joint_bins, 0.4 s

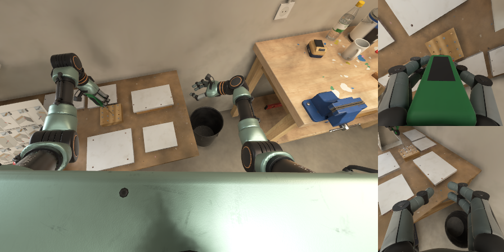R joints 24 -4 61 53 -67 9, 619 -21 176, 32 77 -55, 93 -38 0, 26, tips 0 -22 146, 12 21 146, -12 21 147. L joints 30 25 64 21 -97 -117, 552 446 176, -1 0 -100, 27 96 0, 35, tips 0 26 145, 12 -27 146, -12 -26 146. Torso joints 851. Base. Camera 116 2 830, 42 0 -91, 1 -100 0

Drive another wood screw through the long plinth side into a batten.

128 128 128 128 128 128 53 128 128 128 128 128 128 128 128 128 127 128 128 128 130 128 41 128 128 128 128 128 128 128 128 128 128 128 128 128
